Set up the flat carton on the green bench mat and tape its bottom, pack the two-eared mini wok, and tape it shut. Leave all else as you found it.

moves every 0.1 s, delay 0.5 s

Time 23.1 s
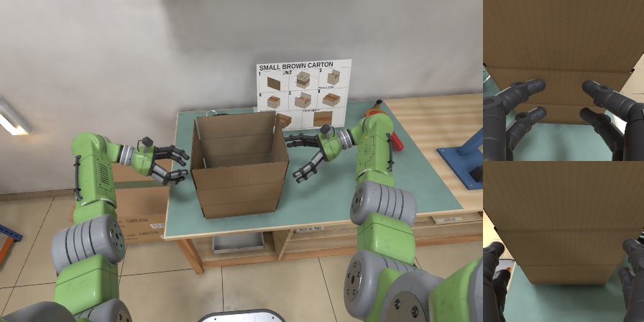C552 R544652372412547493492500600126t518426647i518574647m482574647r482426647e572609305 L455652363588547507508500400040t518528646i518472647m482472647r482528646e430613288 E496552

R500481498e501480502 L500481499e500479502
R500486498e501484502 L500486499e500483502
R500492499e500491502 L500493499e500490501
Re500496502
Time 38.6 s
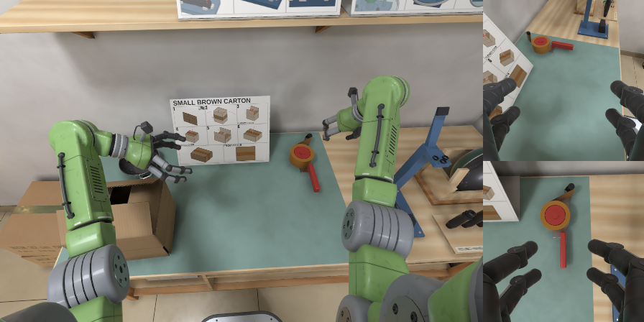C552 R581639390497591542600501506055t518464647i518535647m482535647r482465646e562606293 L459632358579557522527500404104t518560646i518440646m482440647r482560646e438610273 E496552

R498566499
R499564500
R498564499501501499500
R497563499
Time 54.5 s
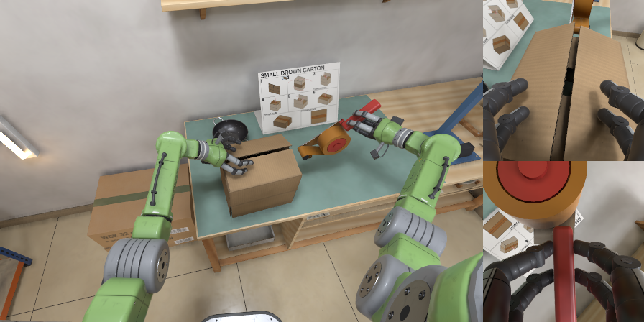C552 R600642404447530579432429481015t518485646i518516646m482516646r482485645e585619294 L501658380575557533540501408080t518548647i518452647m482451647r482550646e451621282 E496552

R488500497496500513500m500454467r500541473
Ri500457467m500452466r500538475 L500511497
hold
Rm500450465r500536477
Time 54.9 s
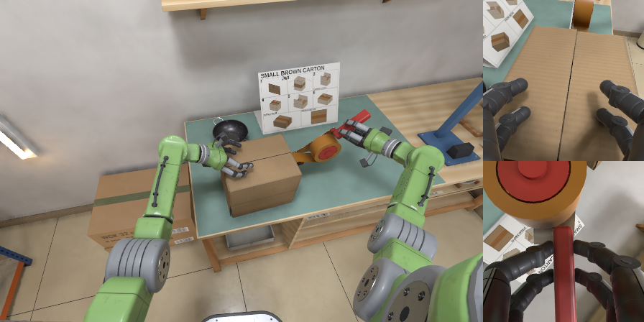C552 R594650403445528579436425482015t518485646i518516646m482516646r482485645e582623293 L501662381575557533540501408080t518548647i518452647m482453646r482548646e451622283 E496552

R493499499
R492491498499500503500
R490482498499500502500
R490475498500500502500 Lm500497501
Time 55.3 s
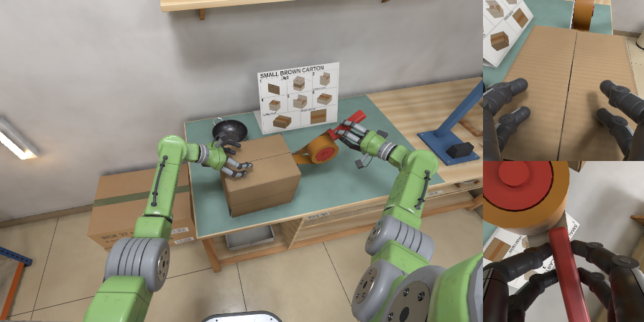C552 R591650402442524578446417485015t516483645i518514646m482520647r482489644e581624292 L500662381575557533540500408080t518548647i518452647m482452646r482548646e450622283 E496552

R490474498500500502500 Lr500501501
R490475498500500502500
R490474499500500500500t503535480i499457467m499450464r499536477
R494473500503500490500
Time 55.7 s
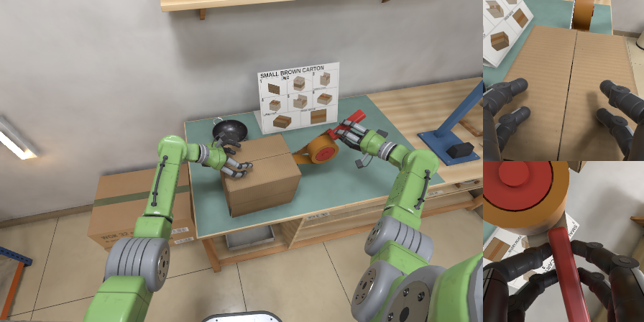C552 R591649402443524578444418485015t516483645i518514646m482520647r482489644e580624292 L500662381575557533540500408080t518548647i518452647m482452646r482548646e450622283 E496552

R497472500506500481500 Lm500497500
R493475498505500484500i499456467m499450463r499537477
R487478497503500491500i499455466m499454465r499542473 Lr500502501
R484480496501500495500
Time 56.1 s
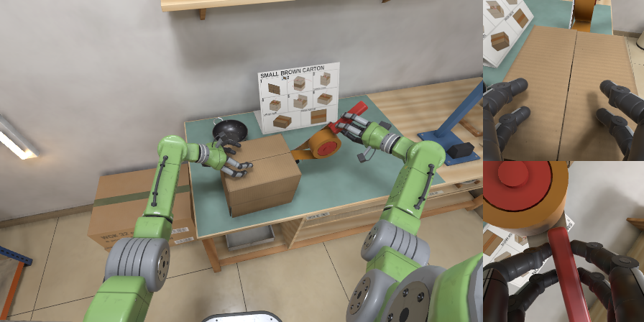C552 R589640402444526579440422484015t516483645i518513646m482520647r482489644e578625290 L501662381575557533540500408080t518548647i518452647m482452647r482548646e451622283 E496552

R484481496501500496500
R483487495501500497500
R481494495501499497500
R481498494501499497500
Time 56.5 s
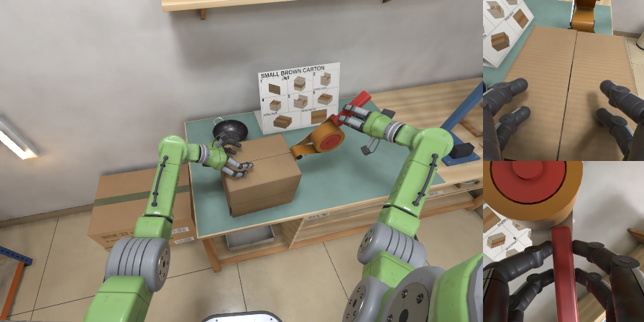C552 R588630401451533581424438479015t519484645i518514646m482516646r482485645e576624288 L501662381576556533540500408080t518548647i518452647m482452647r482548646e451622283 E496552

R482499495502500495500 Lr500502501
R486503496504500487500
R489505497506500480500
R485503496505499482500t500534481i499455466m499455467r499543472
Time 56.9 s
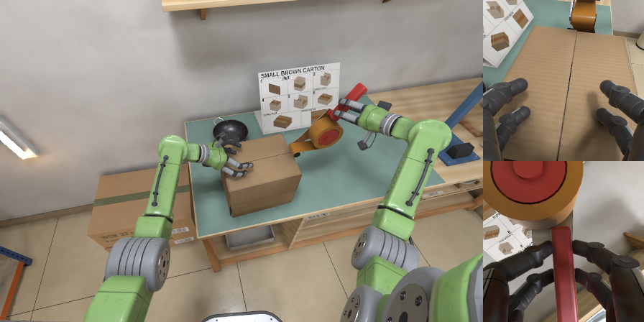C552 R581623400454535581420444478015t519484645i518515646m482516646r482485645e572625286 L501662381576556533540500408080t518548647i518452647m482452647r482548647e451622284 E496552

R478501494503500488500i499455467m499458469r499546470
R473500493502500492500t499535480i499457470m499461473r499548468
R471500492501500493500
R470500492501499492500t499536479i499458471m499462473r499549467
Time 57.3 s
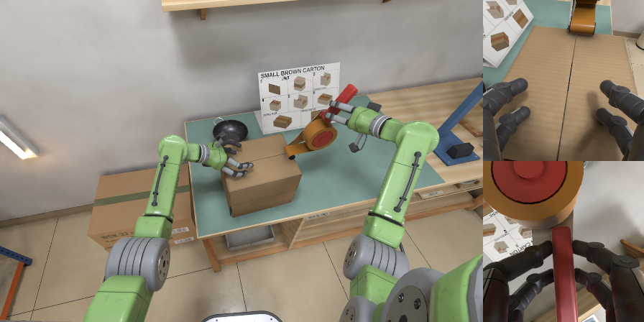C552 R575623398457537582415454477015t519484645i518515646m482515645r482485646e567628283 L501662381576557533540500408080t518548647i518452647m482452647r482548647e451622284 E496552

R470500492502499492500
R470500492502500492500
R470500492502500493500 L500510497
R469499492502500492500t500535479i499458472m499462474r499549466 L500504498r500503501
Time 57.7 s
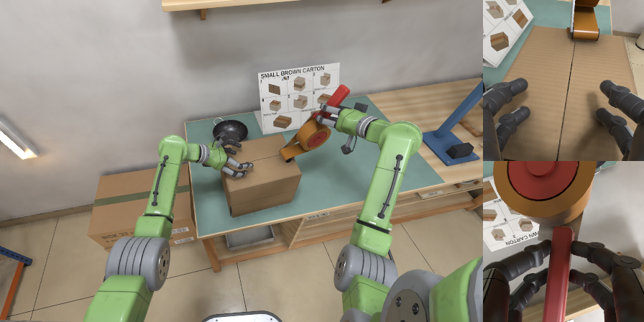C551 R567623396464539585408470475015t519483646i518514644m482511643r482480647e562631279 L501662381576556533540500408080t518548647i518452647m482452647r482548647e451622284 E496552

R468499492502500492500 L499497497
R469499492502499492500 L497491490502501500500
R471499491502499493500 L495486480505502499500r500503500
R474499490502500493500 L494489468509504498500m500501500r500499499
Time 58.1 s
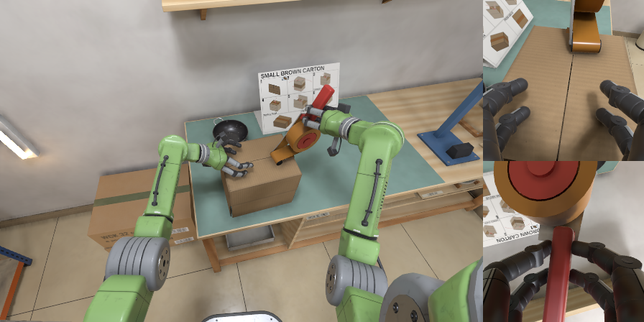C551 R555621393467541585406478474015t519483646i518514644m482511644r482481647e557632275 L501662381576556533540500408080t518548647i518452647m482452647r482548647e451622284 E496552

R475500490502500493500i499458473r500550464 L495494462513506497500m500502500r500498499
R474500491502500493500 L498502460518507495500
R474500492502500493500 L501507462522509494500m500502500
R473500493501500493500 L503511463524510494500
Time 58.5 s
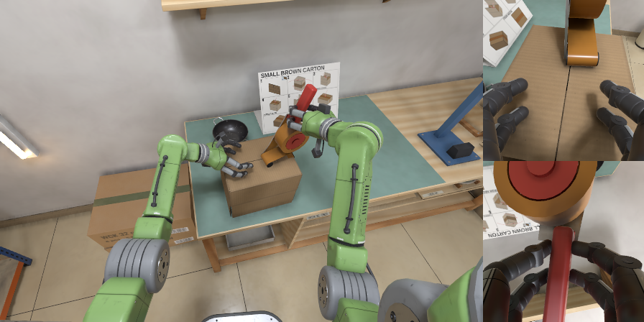C552 R543618389470541586405486474015t519483646i518514644m482511644r482481647e552633270 L501660379576557533539500408080t518548647i518452647m482450647r482550648e451622281 E496552

R473500493501500493500 L503511466525510495500
R471500492502500492500 L502512474523508495500
R470501491502500491500i500459474m500462475r500550463 L501512484521507496500
R468502490502500491500 L501512494520507498500
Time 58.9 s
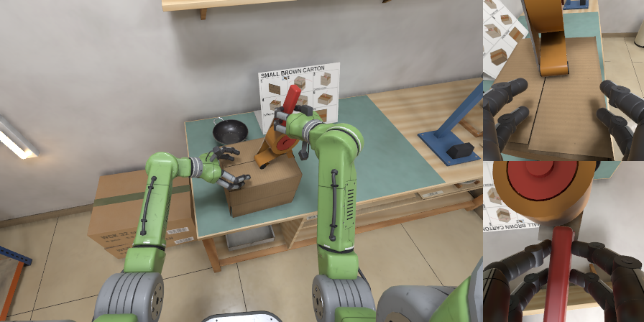C552 R532617386473541587404494473015t519483646i518514644m482512644r482481647e549634268 L499658366580548537533516407080t518548647i518452647m482451647r482548647e450627266 E496552

R467504491502500491500 L501512499519506499500
R467505491502500491500 L501512501518506499500
R467506491502500490500 L501512501518506499500
R467507491502499490500 L501512501517505499500
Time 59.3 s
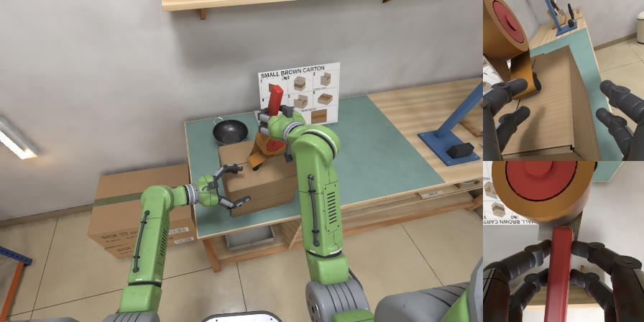C552 R522615383477542588404503474015t519483646i518514644m482512644r482481647e546634266 L501662352587529539524544413080t518548647i518452647m482452647r482548647e450634251 E496552

R467508491502499491500 L501512501516504499500
R469510492501500492500t499536478i500459475m500460473r500548464 L501511501511503499500
R472511493501500492500m500458472 L501510500506502500500
R474512493501500493500t500535479i500458473m500456470r500546466 L500509500
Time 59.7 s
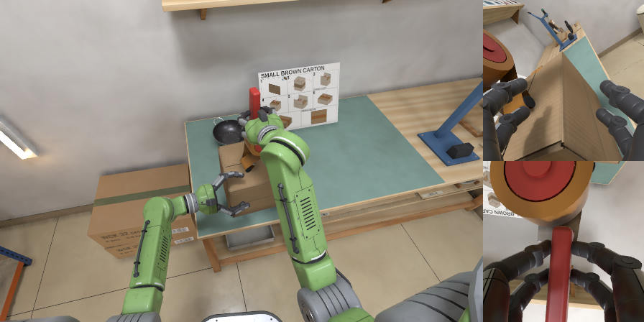C552 R509614380482541589404515474015t519483646i518514644m482512644r482482647e542634266 L501666351591517537518566427080t518548647i518452647m482452647r482548647e450638253 E496552

R475512493501500494500 L500509500
R475511493501500494500i500456471m500454468r500543468 L500509500
R474511493501499494500 L501508499
R472511493501499495500 L501507499
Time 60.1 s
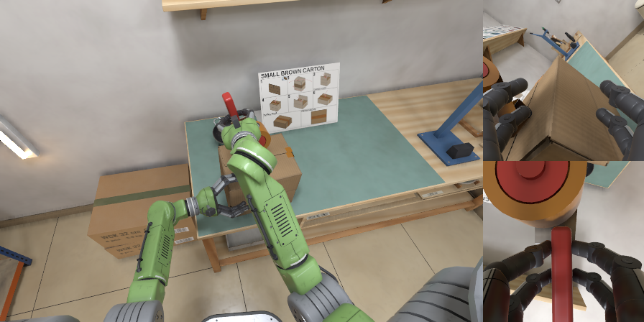C552 R496614376487540591407527475015t518484646i518514644m482515645r482484646e538634266 L502671352594507534515580442080t518548647i518452647m482452647r482548647e449640258 E496552

R469512492502500494500 L500506499m500505500
R466513491502500494500i500456470m500452466r500541470 L500505499m500507500
R464513490502499494500 Lm500510501
R464513490502499494500 Lm500512501
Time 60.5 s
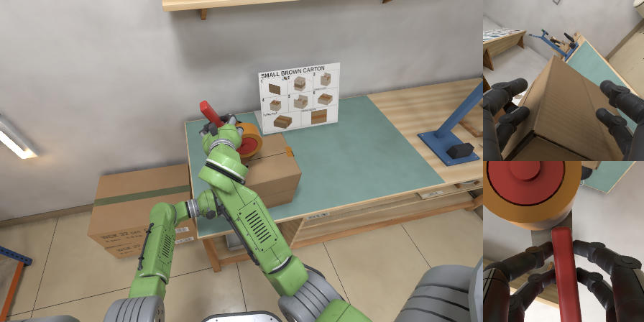C552 R486616373492539592411538476015t518485645i518516646m482518647r482487645e534633267 L502674352594507533514581443080t518548647i518452647m482450647r482548647e449640260 E496552

R464513490502500493500 Lm500514501
R465510490502500490500i500455469r500540472 Lm500515501
R466508491503500488500 Lm500516501
R467506491504500486500 Lm500517500
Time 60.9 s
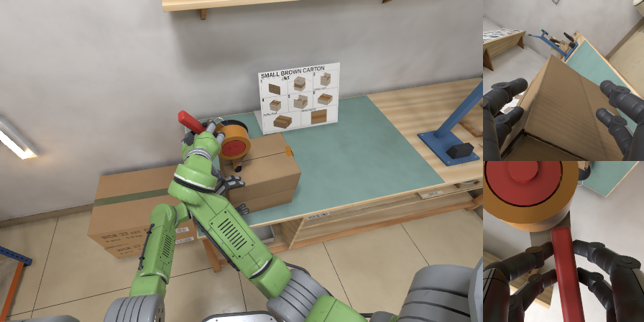C552 R473620370496537593416549477015t517485645i518515646m482519647r482488644e527633268 L502676352594507534514582444080t518548647i518452647m482445646r482548647e449641261 E496552

R469507491504500485500t501532481i500454467m500451464 Lm500518500
R476521492504499486500m500453465r500543469 Lm500519500
R485539494504499487500 Lm500520500
R503531499503499490500 Lm500521500
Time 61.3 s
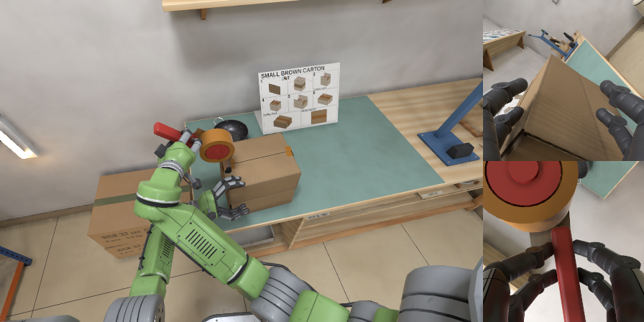C552 R459623366501533594424561479015t517485645i518516646m482519647r482488644e519631268 L502676352594507534514582444080t518548647i518452647m482445646r482548647e449641261 E496552

R519509504502500493500
R520496505504500488500 Lm500522499
R513496502506500481500t500530482m500454467 Lm500522499
R508502501i500453469m500458471r500547467 Lm500523499
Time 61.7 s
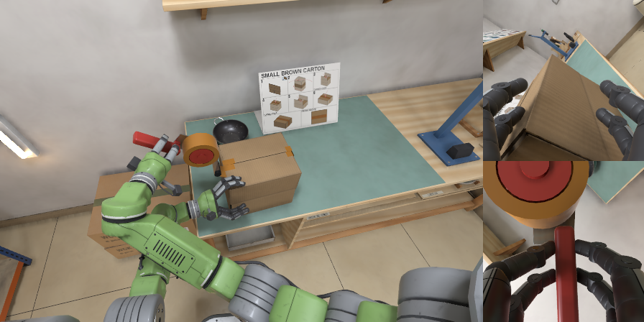C552 R447628363508527596438577483015t519487645i518517647m482517646r482486645e510628269 L502676352594506533514582445080t518548647i518452647m482446646r482548647e449641260 E496552

R510508502501501494500t499532480m500462474r500549465 Lm500524499
R513512504500501499500 Lm500524498
R515510504500500501500 Lm500524498
R523501506498500506500
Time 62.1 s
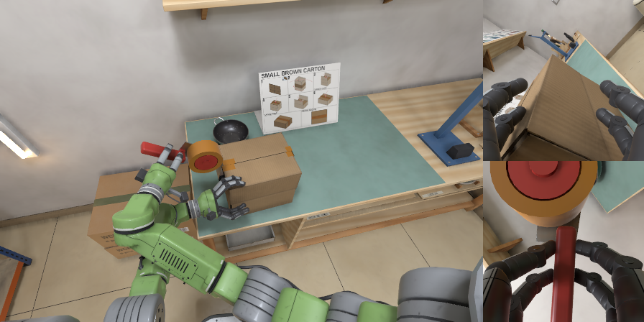C552 R450636364510522597448584486015t519487645i518518646m482514644r482483646e512631268 L502675352594506533514582445080t518548647i518452647m482448646r482548647e449641261 E496552

R529492507496500511500 Lm500525498
R523491505497501508500 Lm500525497
R514498503t498531480i500453471m500462475r500550463 Lm500526497
hold
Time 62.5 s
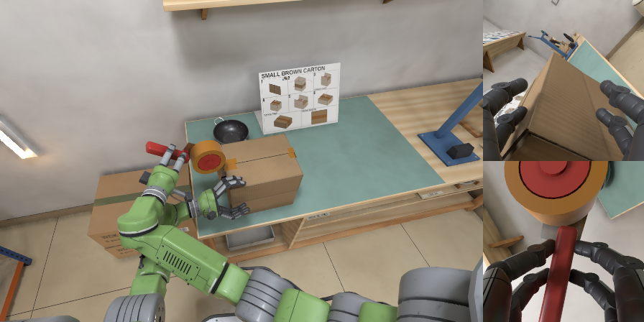C552 R453638364511520597453587487016t520486646i518518645m482511643r482480647e514632268 L503675352594506533513582445080t518548647i518452647m482449647r482548647e450641261 E496552

hold
R500495500498500506500 Lm500526497
R497488499494500518500 L500505498
R497478499494500520500i500454471r500550462 L499498499m500527496
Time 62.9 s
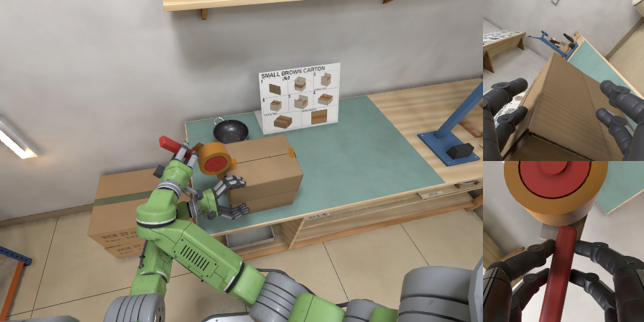C552 R459637366506527596437576483016t520487646i518518645m482512643r482480647e521634267 L502675352594506533513583445080t518548647i518452647m482450647r482548647e449641261 E496552

R499473499495500516500t499532480i500454470m500459472r500548464 L498491500
R503468499497500512500 L496484500
R507465500497500510500 L492481497m500517498
R516460504497500511500 L482485489m500509499
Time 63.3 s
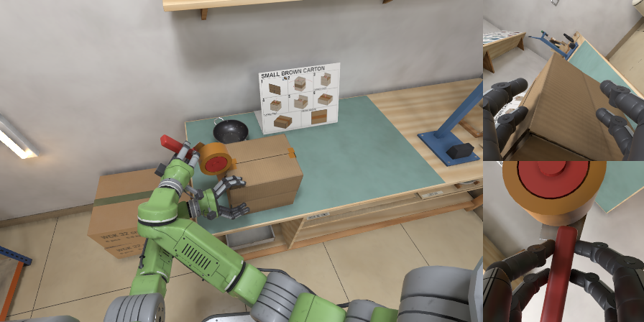C552 R460637366505529596433572482015t520486646i518517645m482512644r482482646e521634267 L503675352594506533513583445080t518548647i518452647m482450647r482548647e450641261 E496552

R524458507497500512500 L473491480m500490502
R530458508497500512500 L469495476m500480503
R532461509497500512500 L470496477m500480502
R539470511497500512500 L476497482m500487501
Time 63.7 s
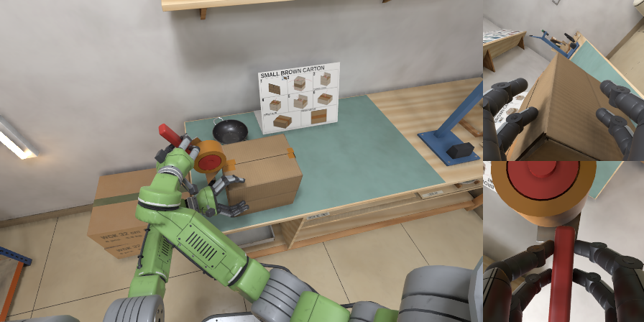C552 R459627366497537593417551477015t519486646i518517645m482514645r482483646e521631267 L501671352594507533514582444080t518548647i518452647m482466645r482548647e449640259 E496552

R546478513497500513500 L482499487
R553487514497501513500 L488499493m500497500
R557492515497501513500 L493499496
R560495515496501513500 L495498498
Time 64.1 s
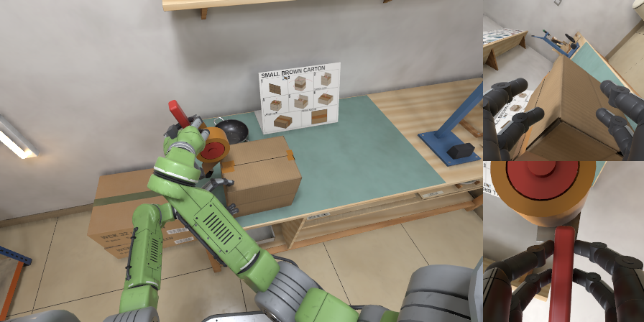C552 R467611368490540591409534475015t519486646i518517645m482514645r482483646e523628270 L491667346594507534514581443080t518548647i518452647m482466646r482548647e449640253 E496552

R560495514496500514500 L495498498
R560495514497500514500 L494499498
R560495515497501514500e523499507 L494499498
R559495516496501514500e522498512 L494499498
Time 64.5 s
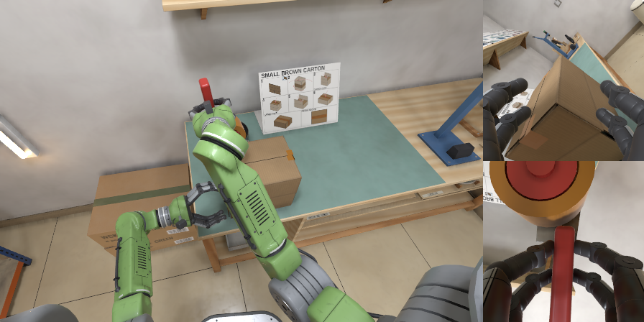C552 R484602374482542589405515473015t519486646i518517645m482514645r482483646e531627272 L483666341594507534514581443080t518548647i518452647m482453647r482548647e448640250 E496552

R558496515496500514500 L494499498
R559496515496500514500 L494499498
R556495514497501513500 L494499497
R536495508498501508500
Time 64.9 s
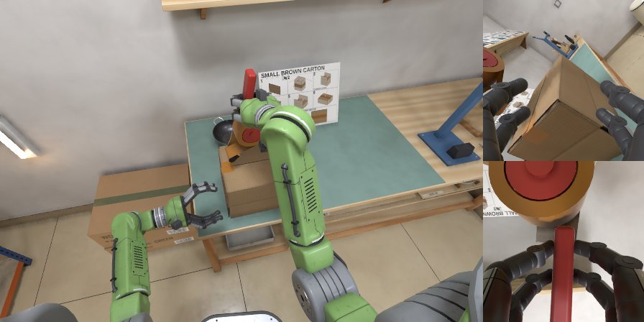C552 R508601380473542587404494473015t519486646i518517645m482514645r482484646e542627272 L480666340594507533514581443080t518548647i518452647m482452647r482548647e447640250 E496552

R513497501
hold
hold
R498498498500500501500
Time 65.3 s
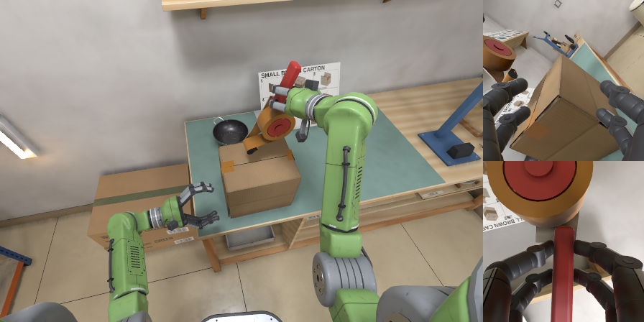C552 R532599387465541584407474474015t519486646i518516645m482515645r482484646e551626277 L477666340594507533514581443080t518548647i518452647m482452647r482548647e447639250 E496552

hold
hold
L501500500
hold
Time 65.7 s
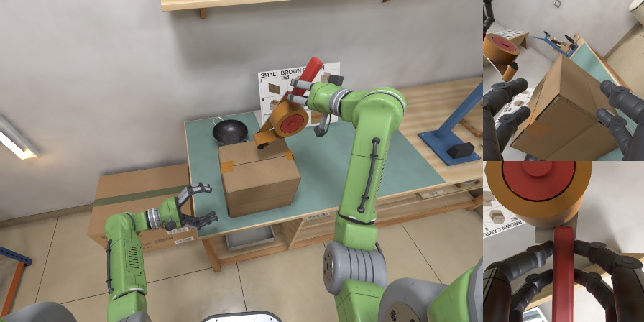C552 R541598389463540584409467475015t519485646i518516646m482515645r482484645e554624279 L476666339594507533514581443080t518548647i518452647m482452647r482548647e446639250 E496552

hold
hold
R525502503500500503500 L500486512488496501500
R550505508499501506500 L501474527476492503500
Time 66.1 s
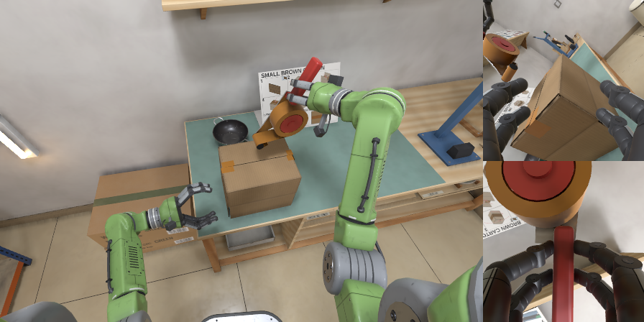C552 R541598389462540584409466475015t519485646i518516646m482515645r482484645e555624279 L476666339594507533514581443080t518548647i518452647m482452647r482548647e447639250 E496552

R565507511498502508500 L502467535470490505500
R566506512498503509500 L505468535470490505500
R564508512498503508500 L510468537470489505500
R562508511499502507500 L516470539469489505500
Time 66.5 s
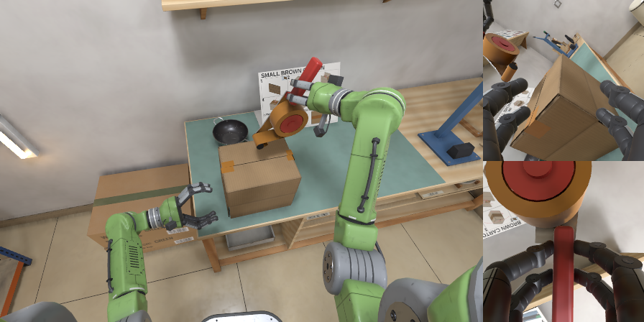C552 R542598389462540584409466475015t519486646i518516646m482515645r482484645e555624279 L477666340594508534514580442080t518548647i518452647m482452647r482548647e447639251 E496552

R560509511499501507500 L522472541469489504500
R559511512499501507500 L528474542470489504500
R552517510498501507500 L530484537474491504500
R542524507498501508500 L530494530480493504500
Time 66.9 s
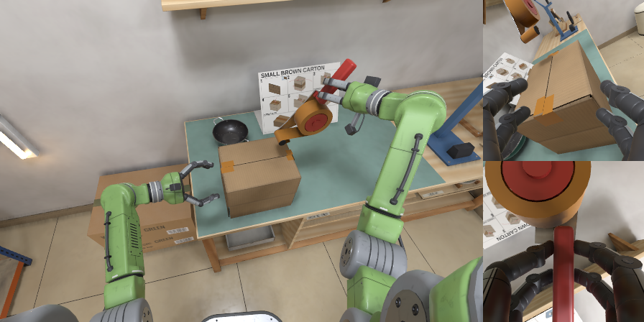C552 R567602395460538584413455479015t519485646i518516646m482515645r482484645e564622283 L478654355588529538520551416080t518548647i518452647m482452647r482548647e445634255 E496552

R527533503497500510500 L528511519488495503500
R514538499497500511500 L525521509495498501500
R504540497498501509500 L516526502
R500538497499501506500 L508523500
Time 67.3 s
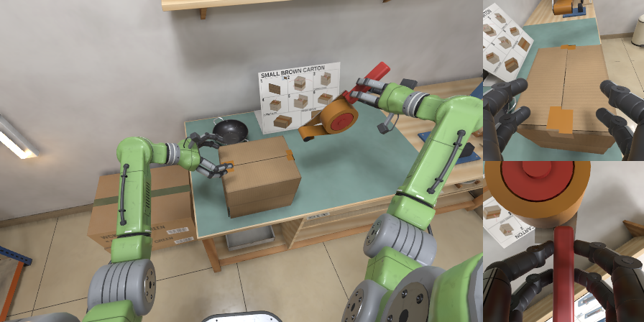C552 R592607400457535583418446480015t519485646i518516646m482515645r482484645e577617289 L488643372580550533531513406080t518548647i518452647m482452647r482548647e446625272 E496552

R498537497499501504500 L503522499
R498536498499500503500 L502520499
R496535498499500503500 L502519499
R493531498500500503500 L501516499
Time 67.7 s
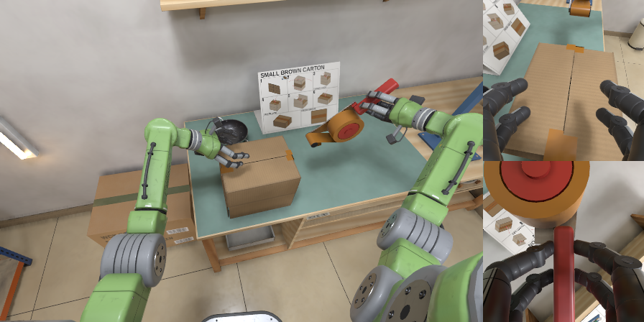C552 R602621401452532582427435482015t518485646i518516646m482515645r482485645e584616291 L499649379577557528535499406080t518548647i518452647m482452647r482548647e449619283 E496552

R489527496 L500515498
R486523495499500502500t500533479i501455470m501457472r501546465 L499514498
R484516494498500506500 L498512497
R483511495498500510500 L499514497
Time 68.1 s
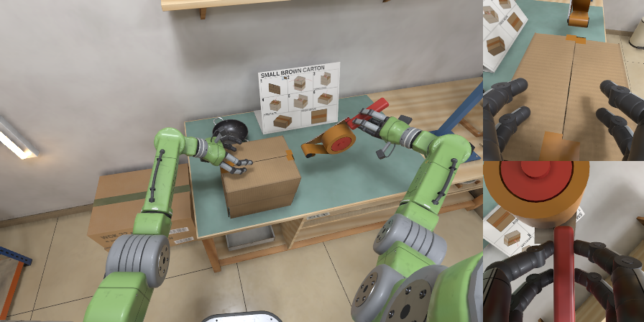C552 R603637401450530581430431483015t518485646i518516646m482515645r482485645e584620290 L501658380577557529535500406080t518548647i518452647m482452647r482548647e451622284 E496552

R483506496497500514500i501454469m501456470r501545465 L499514497
R483502497496500516500
R487500498497500511500i501454469m501454469r501543468 Lm500499501
R491500499498500506500t501532481i501454467m501451467r501539471 Lr500499501
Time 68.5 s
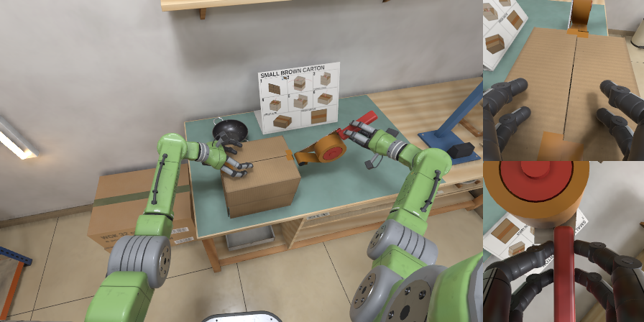C552 R598649400450529581432428484015t519486646i518516646m482516645r482485645e582624289 L501662381577556530536501407080t518548647i518452647m482453646r482548646e451623285 E496552

Ri501453466m501450466r501538473 Lm500499501
hold
R494499500
R492491500499499503500 Lm500499501
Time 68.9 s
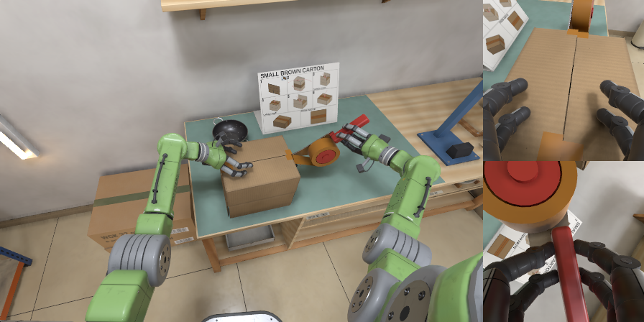C552 R592651399445523581445417487015t517486644i518517647m482521647r482490643e579626289 L501662382577556530536501407080t518548647i518452647m482452646r482548646e450623286 E496552

R490482499500500501500
R490475498500500500500
R491474498500500501500m500449465r500537474
R491473499500500501500
R491475499500500499500 Lr500500501
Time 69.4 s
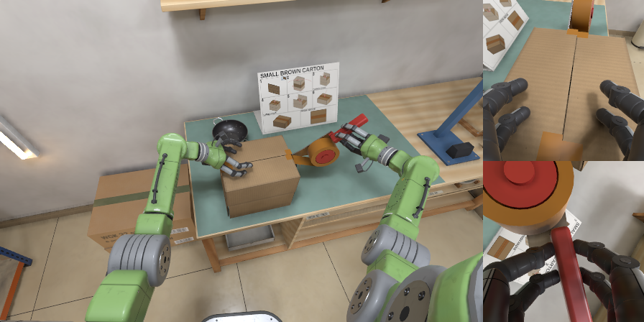C552 R592651399446523581445417487015t517485644i518516647m482521648r482490643e579627288 L501662382577556530536501407080t518548647i518452647m482452646r482548646e450623286 E496552

R495473500503500489500
R497472500505499480500
R493474499505499483500i500453465m500449463
R488478498503500490500 Lr500500501
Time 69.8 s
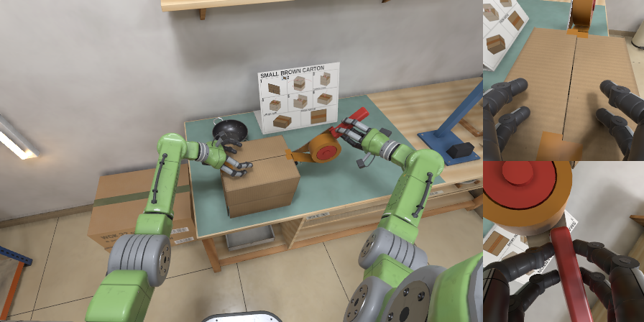C552 R590643399447525581441421486015t517485645i518516647m482521648r482490643e576627286 L501662382577556530536501407080t518548647i518452647m482452647r482548646e450623286 E496552

R484481496501500495500
R483481496501500496500
R483487496501500497500
R481494496501500497500
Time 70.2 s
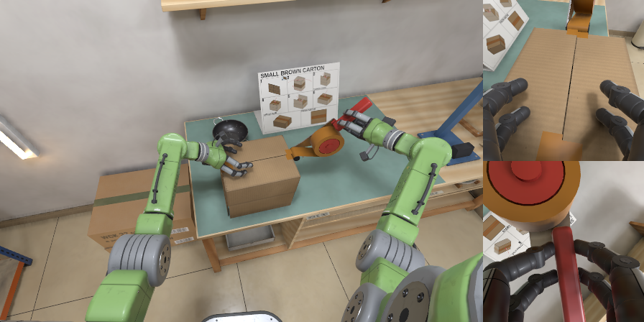C552 R589633399452531582427433483015t518486644i518516647m482518647r482488643e574626285 L501662382577556530536501407080t518548647i518452647m482452647r482548646e451623286 E496552

R480498496501500497500t501531482i500453464m500451464r500540474 Lm500499500
R481499496502500495500 Lr500501501
R485504497503500487500
R490508497505500479500
